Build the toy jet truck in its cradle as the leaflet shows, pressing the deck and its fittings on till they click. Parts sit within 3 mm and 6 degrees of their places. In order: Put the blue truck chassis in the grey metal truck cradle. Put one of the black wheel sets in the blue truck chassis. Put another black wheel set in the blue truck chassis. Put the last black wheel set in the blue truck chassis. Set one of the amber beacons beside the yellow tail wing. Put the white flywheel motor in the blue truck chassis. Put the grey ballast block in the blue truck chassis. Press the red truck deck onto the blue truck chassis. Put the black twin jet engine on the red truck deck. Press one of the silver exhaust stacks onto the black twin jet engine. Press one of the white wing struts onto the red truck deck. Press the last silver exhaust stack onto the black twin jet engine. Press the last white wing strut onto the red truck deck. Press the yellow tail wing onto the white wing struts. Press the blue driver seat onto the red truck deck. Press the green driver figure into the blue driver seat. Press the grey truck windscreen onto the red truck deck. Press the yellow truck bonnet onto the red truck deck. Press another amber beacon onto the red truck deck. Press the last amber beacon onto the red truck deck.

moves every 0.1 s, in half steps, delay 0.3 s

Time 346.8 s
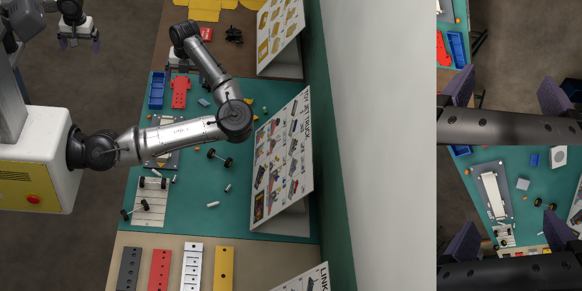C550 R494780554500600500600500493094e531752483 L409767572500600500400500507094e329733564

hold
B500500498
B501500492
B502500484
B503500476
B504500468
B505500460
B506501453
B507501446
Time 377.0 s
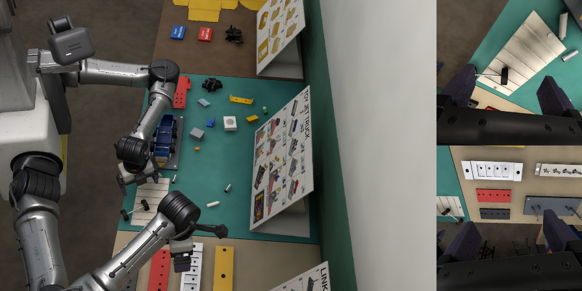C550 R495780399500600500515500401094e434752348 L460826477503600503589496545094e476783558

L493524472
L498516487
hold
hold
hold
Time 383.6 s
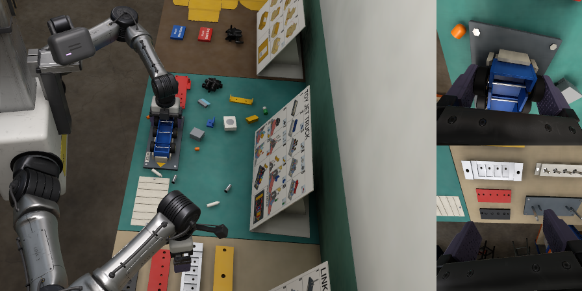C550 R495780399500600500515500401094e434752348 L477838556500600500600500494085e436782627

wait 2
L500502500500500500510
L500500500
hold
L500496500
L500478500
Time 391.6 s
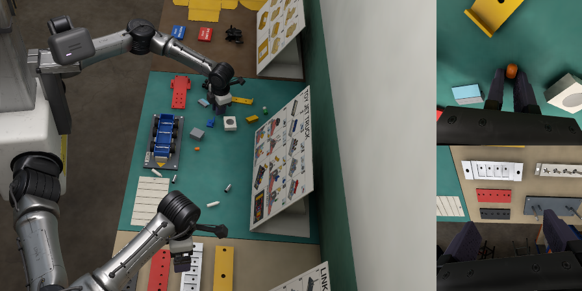C550 R495780399500600500515500401094e434752348 L526845580500600500543500410018e452785612

L523438459500528500540
L533456439500532500540e537476458
L536476433500532500540e544482448
L530496439500530500540
L524510452500526500533
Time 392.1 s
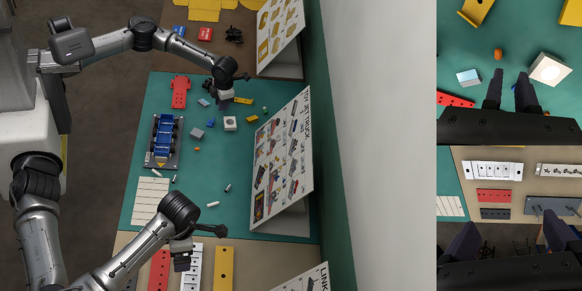C550 R495780399500600500515500401094e434752348 L529833575500600500530500405026e455780611

L516520466500520500500
L511524478500512500500
L506516490
hold
hold
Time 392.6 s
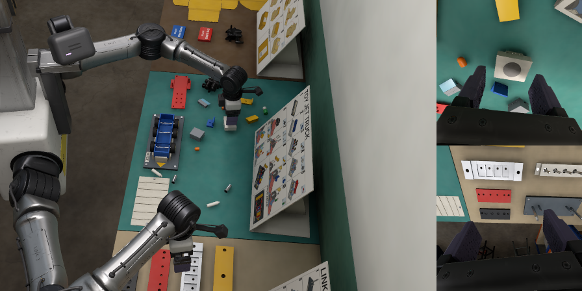C550 R495780399500600500515500401094e434752348 L536834562500600500508500400071e463779599

L499500501
L499504501
L497518500
L496532502
L497534500
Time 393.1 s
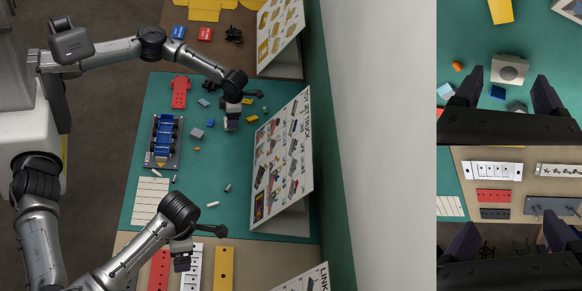C550 R495780399500600500515500401094e434752348 L536835561500600500507500400072e464780598

L499528501
L500516500
hold
hold
L500498500500500500472
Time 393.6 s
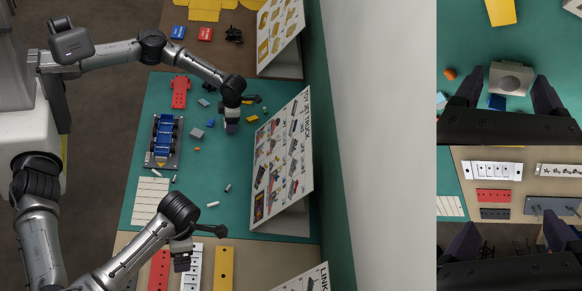C550 R495780399500600500515500401094e434752348 L536841561500600500508500400072e463783598

hold
hold
hold
hold
hold
hold
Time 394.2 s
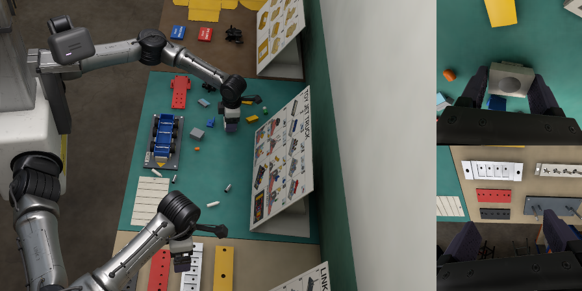C550 R495780399500600500515500401094e434752348 L536842561500600500508500400057e463784598

hold
L494478498500502500500
L484456497
L460442494500504500500
L431444490500506500500e469466553
L406448483500508500500
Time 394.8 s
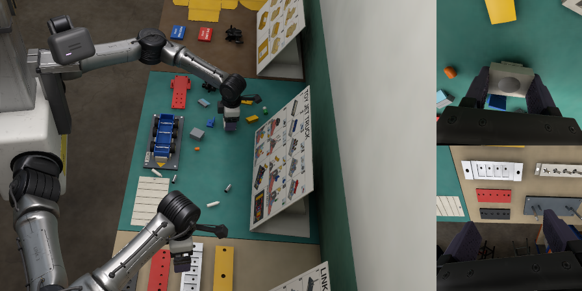C550 R495780399500600500515500401094e434752348 L535839561500600500507500400055e463783598

L390454479500508503500
L381462477500508503500
L378468477499506501500
L383476478499506501500e457484545
Re500500500 L391484481500506503500
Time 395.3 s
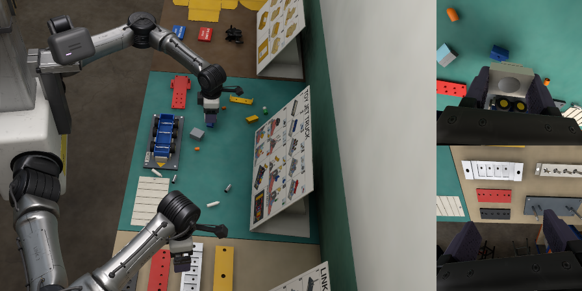C550 R495780399500600500515500401094e434752348 L514826557501600500501500400055e455776611

L403490483500506503500e470492527
L415496484499506501500
L430514486499506501500
L446518489
L470528495
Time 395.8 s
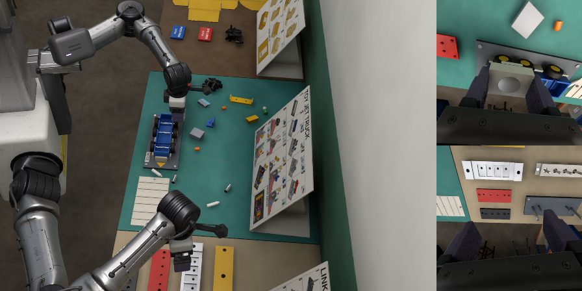C550 R495779399500600500515500401094e434752348 L489821553501600500496501400055e445772621

L490530496
L500522500
hold
hold
L500500500
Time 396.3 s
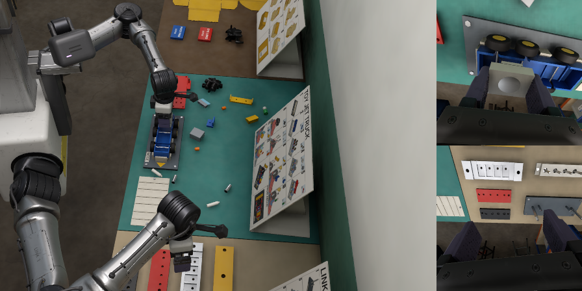C550 R495780399500600500515500401094e435753348 L477827550500600500493500400055e441776624

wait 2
L499502501
L499506501
L499512501
L500512500
L500512500
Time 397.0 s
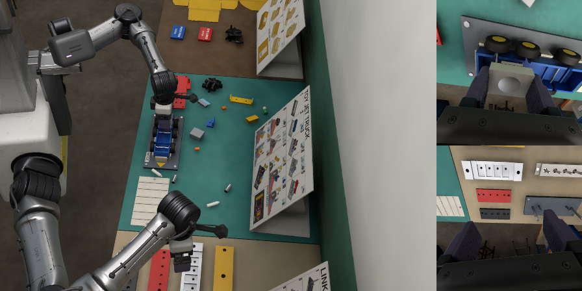C550 R495780399500600500515500401094e435753348 L477828550500600500493500400055e441777624

L500510500
L500512500
L500512500
L500512500
L500512500
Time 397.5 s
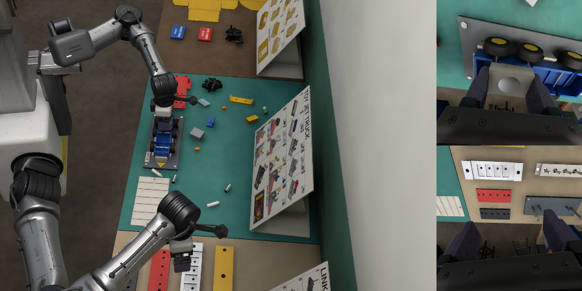C550 R495780399500600500515500401094e435753348 L477831551500600500493500400055e441778624

L500512500
L500512500
L500510500
L500506500
hold
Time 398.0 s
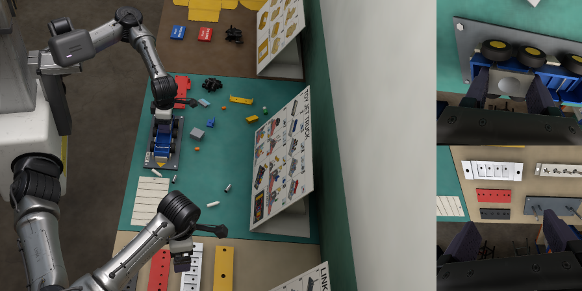C550 R495780399500600500515500401094e435753348 L477834551500600500493500400055e441780624

hold
L500502500500500500510
L500500500500500500506
hold
L500496500
L500478500
L506460500500504500500
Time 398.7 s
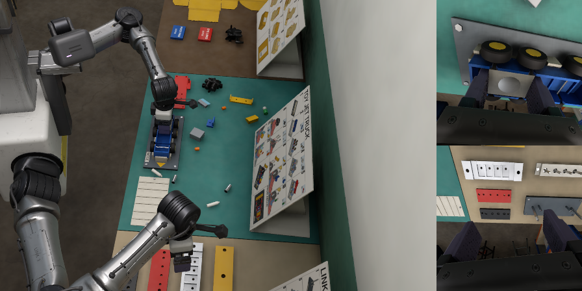C550 R495780399500600500515500401094e435753348 L477835551500600500493500400060e441781624

L530462497500516500500
L558478492500528500491
L576496490500534500500
L582506490500534500500
L575512491500530500500
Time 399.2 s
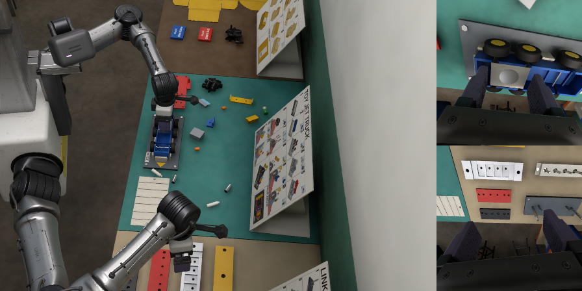C550 R495780399500600500515500401094e435753348 L479829550500600500489500401061e442778623

L565514493500526500500
L555518495501524499500e525498474
L545520495501522499500e521502476
L532520497499516499500e513504485
L521520497499508499500e509512487
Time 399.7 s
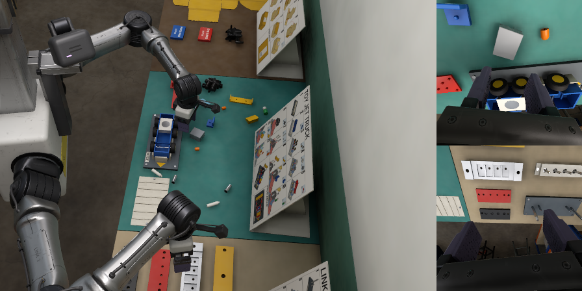C550 R495780399500600500515500401094e435753348 L498830548499600500462500407052e451778615

L510514501e504506496
L503504500e503500497
Le500502500
hold
hold
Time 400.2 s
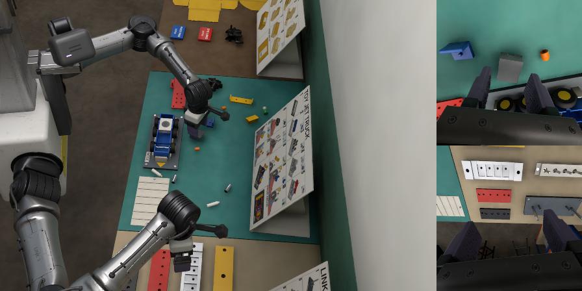C550 R495780399500600500515500401094e435753348 L506835547500600500452500412052e455779611

L500518500
L499534501
L497538500
L499526499e500504497
L501514499e501500496
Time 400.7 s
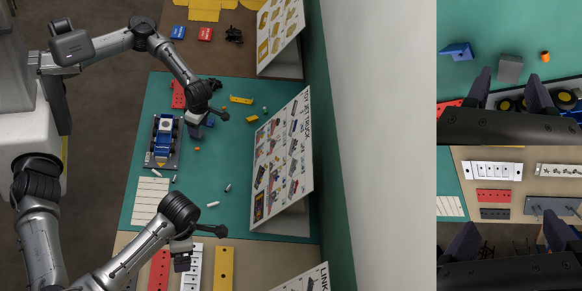C550 R495780399500600500515500401094e435753348 L506836548500600500452500412052e455780611

hold
hold
L500498500500500500472
hold
hold
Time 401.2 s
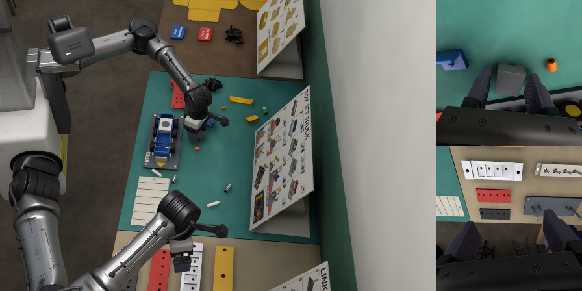C550 R495780399500600500515500401094e434752348 L505842547500600500452500412052e455782610

hold
hold
hold
hold
hold
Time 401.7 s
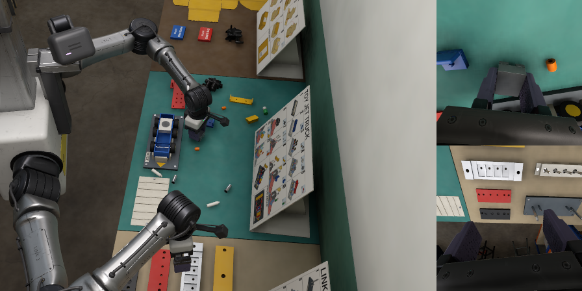C550 R495780399500600500515500401094e434752348 L506842547500600500452500412036e455782610

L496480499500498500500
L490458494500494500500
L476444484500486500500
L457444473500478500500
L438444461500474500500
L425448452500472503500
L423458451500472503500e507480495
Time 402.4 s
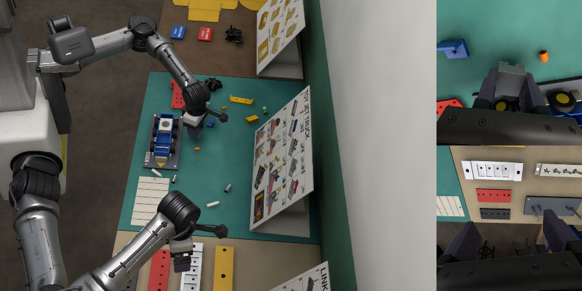C550 R495780399500600500515500401094e434752348 L503835546500600500456500410035e454779611

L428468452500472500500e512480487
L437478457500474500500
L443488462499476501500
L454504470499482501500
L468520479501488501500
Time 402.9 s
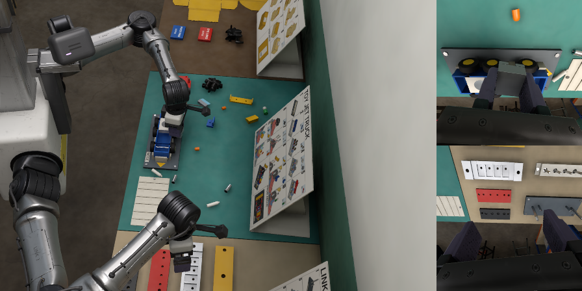C550 R495780399500600500515500401094e434752348 L486823535500600500479500402035e455774611

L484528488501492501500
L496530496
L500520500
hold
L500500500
